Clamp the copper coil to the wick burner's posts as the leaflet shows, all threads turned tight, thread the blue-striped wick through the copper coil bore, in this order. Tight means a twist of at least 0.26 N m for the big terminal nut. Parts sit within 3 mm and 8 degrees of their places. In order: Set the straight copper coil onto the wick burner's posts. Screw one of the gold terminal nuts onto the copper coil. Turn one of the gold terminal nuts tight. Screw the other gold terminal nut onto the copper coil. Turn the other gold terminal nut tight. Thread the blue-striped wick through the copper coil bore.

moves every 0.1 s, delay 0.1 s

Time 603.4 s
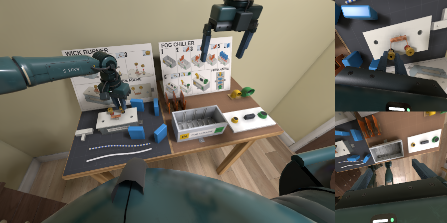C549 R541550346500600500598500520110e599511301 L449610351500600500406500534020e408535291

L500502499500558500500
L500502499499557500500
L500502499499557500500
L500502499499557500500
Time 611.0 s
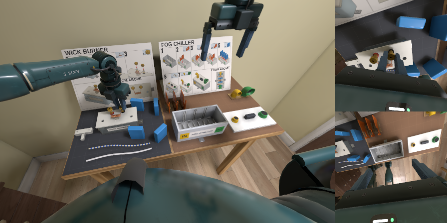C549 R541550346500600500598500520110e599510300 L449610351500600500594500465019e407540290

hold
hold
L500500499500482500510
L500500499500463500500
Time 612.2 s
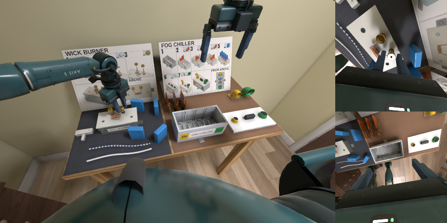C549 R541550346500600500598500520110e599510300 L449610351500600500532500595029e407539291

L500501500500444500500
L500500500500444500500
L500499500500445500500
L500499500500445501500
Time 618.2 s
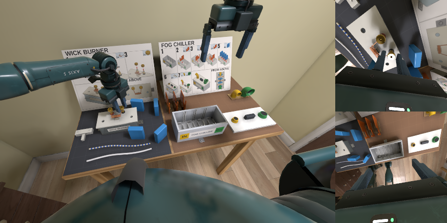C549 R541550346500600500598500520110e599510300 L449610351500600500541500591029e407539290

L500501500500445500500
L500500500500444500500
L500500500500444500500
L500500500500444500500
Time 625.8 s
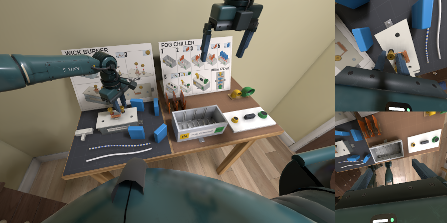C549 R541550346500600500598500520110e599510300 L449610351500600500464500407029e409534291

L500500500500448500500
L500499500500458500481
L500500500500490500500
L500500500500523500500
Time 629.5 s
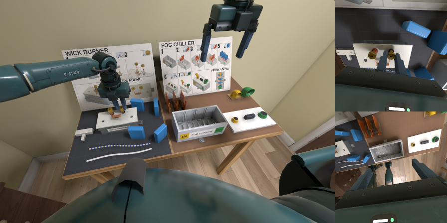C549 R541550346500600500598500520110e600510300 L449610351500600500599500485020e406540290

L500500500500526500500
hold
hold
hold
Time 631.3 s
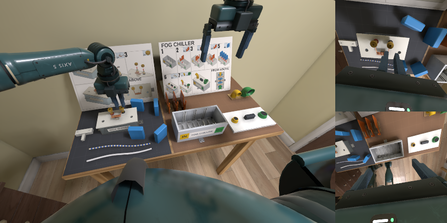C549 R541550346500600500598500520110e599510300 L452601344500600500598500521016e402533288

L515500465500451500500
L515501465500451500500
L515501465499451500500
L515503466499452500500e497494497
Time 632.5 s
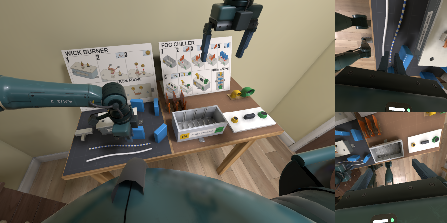C549 R541550346500600500598500520110e599510300 L464618315500600500496500600016e400537286

hold
hold
hold
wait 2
L500505501
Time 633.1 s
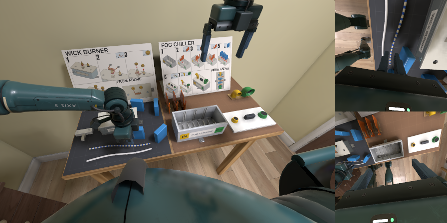C549 R541550346500600500598500520110e599510300 L464620315500600500496500600016e400538286

L500511501500499500500
L500519501
L500523502
L500523501
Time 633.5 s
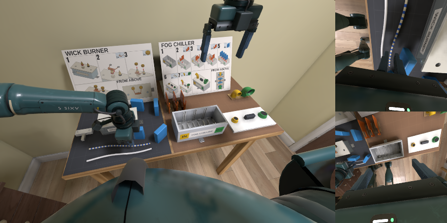C549 R541550346500600500598500520110e599510300 L464625315500600500495500600016e401542287

L500519501
L500513500
L500508500
hold
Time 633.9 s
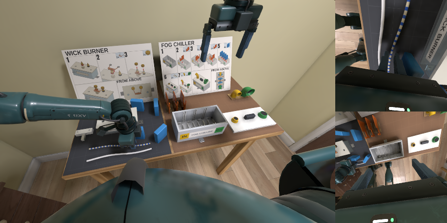C549 R541550346500600500598500520110e599510300 L464632316500600500495500600016e402546288

hold
L500500500500500500484
hold
hold
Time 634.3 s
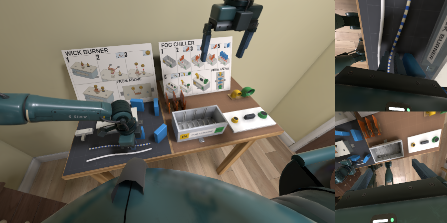C549 R541550346500600500598500520110e599510300 L464633316500600500495500600008e402546288

hold
hold
hold
L500497500
L500493500
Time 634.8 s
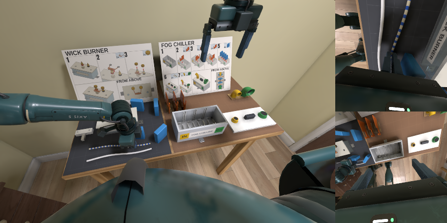C549 R541550346500600500598500520110e599510300 L464632316500600500495500600004e402546288

L500485500
L500477500
L500468500
L500462500e494476496
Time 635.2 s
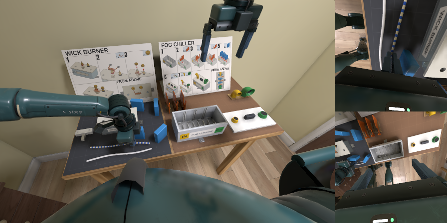C549 R541550346500600500598500520110e599510300 L464623316500600500495500600004e400541287

L500459500e495475496
L500458501e495476495
L498459501e495478494
L494463503
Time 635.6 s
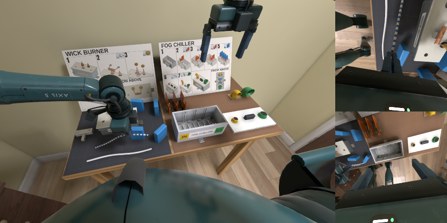C549 R541550346500600500598500520110e600510300 L464608316500600500495500600004e399533286

L487471506
L479481510
L471491514
L465497516
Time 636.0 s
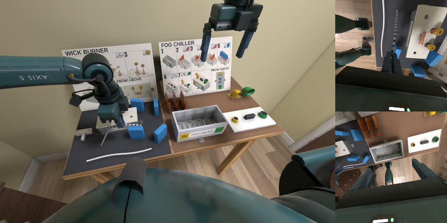C549 R541550346500600500598500520110e599510300 L456597320500600500495500600004e394527280

L461501517500501500500
L460502518
L460502518
L460502518
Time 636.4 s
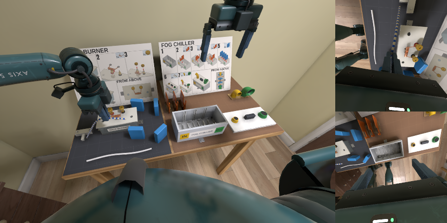C549 R541550346500600500598500520110e599510300 L442597326500600500496500600004e388528276

L460502517e492502492
L462503517500501500500e494502494
L467506515e496503496
L473511512
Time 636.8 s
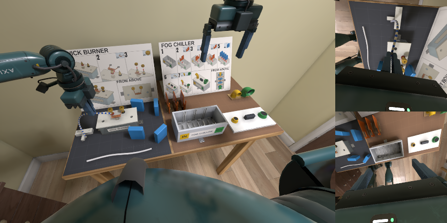C549 R541550346500600500598500520110e600510300 L424599334501600500497500600004e384531272

L482517508
L490521505
L496523502
L499521501
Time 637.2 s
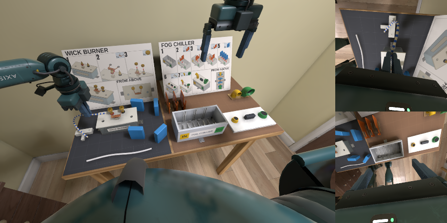C549 R541550346500600500598500520110e599510300 L419606337500600500497500600004e384533272

L500516500
L500511500
hold
hold
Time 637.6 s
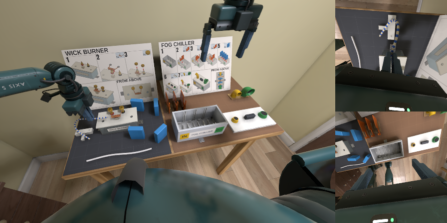C549 R541550346500600500598500520110e599510300 L419612337500600500497500600004e385537273

hold
hold
hold
hold
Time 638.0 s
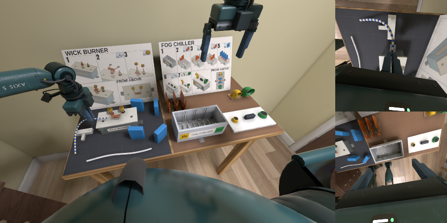C549 R541550346500600500598500520110e599510300 L419612337500600500497500600004e385537273

hold
hold
hold
hold
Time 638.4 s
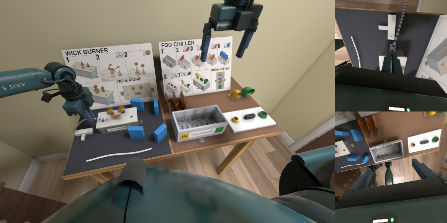C549 R541550346500600500598500520110e599510300 L419612337500600500497500600004e385537273

hold
hold
L501500499500499500500
L502499499500496500500
L503497499500493500500
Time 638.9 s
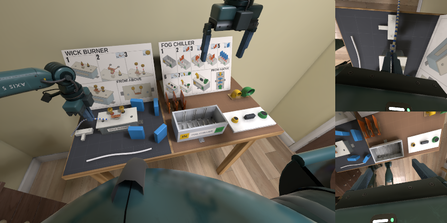C549 R541550346500600500598500520110e599510300 L419612337500600500496500600004e384537273

L505496499500492500500
L506497499500492500500
L507498500500494500500
L509499501500497500500
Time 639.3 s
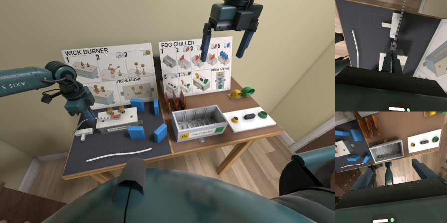C549 R541550346500600500598500520110e599510300 L421611336500600500486500599004e385536273

L511499502
L513501502500499500500
L514502503
L516502503500499500500
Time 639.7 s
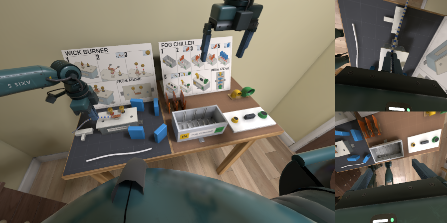C549 R541550346500600500598500520110e599510300 L426611337500600500482500598004e387536276

L517502504
L517503503500499500500
L516503503
L513502502
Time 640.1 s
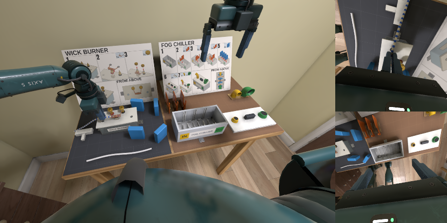C549 R541550346500600500598500520110e599510300 L433612338500600500481500598004e391537280

L509501502
hold
hold
L500500500
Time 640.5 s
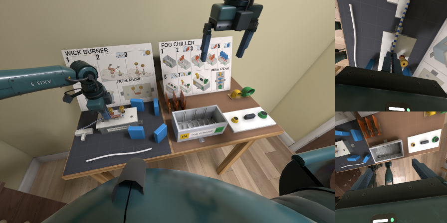C549 R541550346500600500598500520110e599510300 L436612339500600500481500598004e393537281

hold
hold
L500500500500499500511
hold
hold
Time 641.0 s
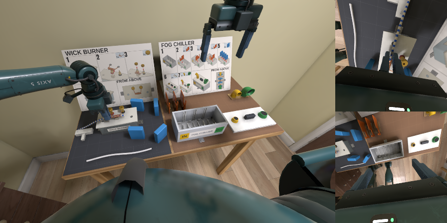C549 R541550346500600500598500520110e599510300 L436612339500600500480500598014e393537281

hold
L500498500
L500493500
L505489501
L513487503
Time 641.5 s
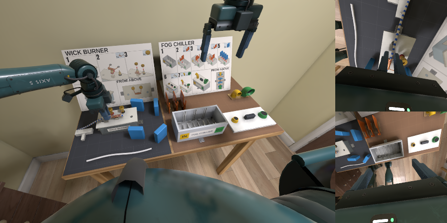C549 R541550346500600500598500520110e599510300 L436610339500600500480500598015e392537281

L523490505e514493511
L531495507e520493514
L533501507e522498515
L528506506e520506514
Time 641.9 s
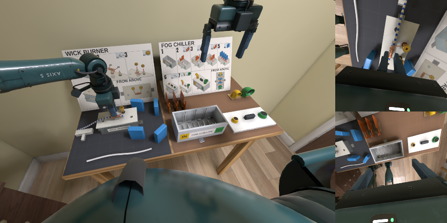C549 R542550346500600500598500520110e599510300 L448607341500600500480500598015e400534286

L520509505e515506510
L510515502
L503515501
L500510500
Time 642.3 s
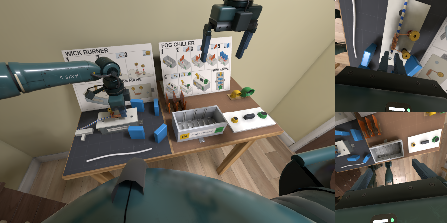C549 R541550346500600500598500520110e599510300 L453613343500600500480501598015e405537289

L499505500
hold
hold
L500500500500500500484
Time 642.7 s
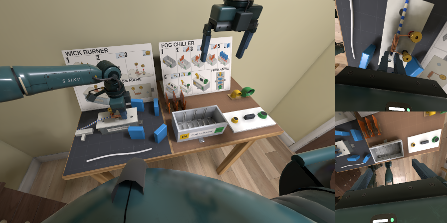C549 R541550346500600500598500520110e599510300 L453614343500600500480500598015e405538289

hold
hold
hold
hold
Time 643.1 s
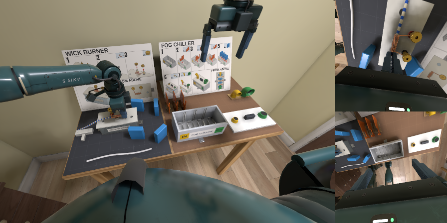C549 R541550346500600500598500520110e600510300 L453614343500600500480500598004e405538289

hold
L503500500
L506500501
L511500502
L516500504
L521501505
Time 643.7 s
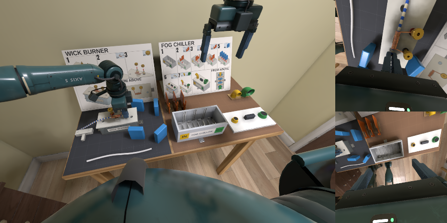C549 R541550346500600500598500520110e600510300 L457614343500600500480500598004e408538291

L524502505
L526503505
L526502505
L526502506
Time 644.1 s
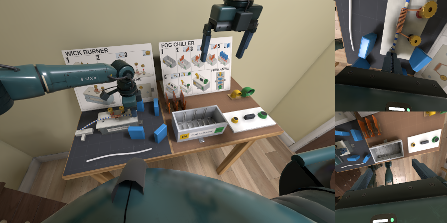C549 R541550346500600500598500520110e599510300 L465615345500600499480501598004e414540294

L524502505
L519502504
L512501503501500500500
L506500501
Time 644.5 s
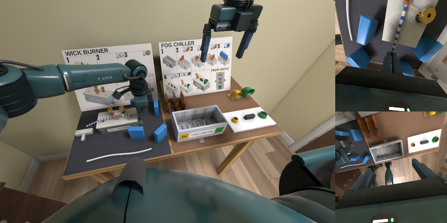C549 R541550346500600500598500520110e599510300 L476615347500600499480501598004e423541297

hold
L500500500
hold
L500500500500500500520
hold
